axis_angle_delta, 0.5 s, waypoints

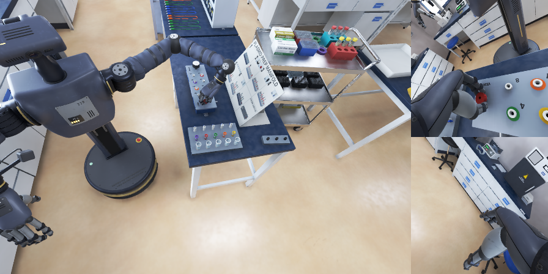R 484 -200 1035, 0 0 -100, 100 0 0, 96, tips 15 -12 123, 21 106 124, 4 106 125, -13 107 122, -28 104 102. L 263 572 873, 0 0 -100, -5 100 0, 18, tips 16 -29 124, 24 -61 126, 7 -63 125, -10 -42 56, -22 -41 51. Base. Camera 791 104 1663, -36 36 -86, 58 81 9

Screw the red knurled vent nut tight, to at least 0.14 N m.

right position: 0.0 0.0 0.0
left position: 0.0 0.0 0.3; rotation: -0.01 0.00 1.00 3.8; gripper: 2.3; thumb: 0.0 0.3 0.0; index: 0.0 -0.3 0.0; middle: 0.0 -0.3 0.0; ring: 0.0 0.0 0.1; little: 0.0 0.0 0.0
base: 0.0 0.0 0.0
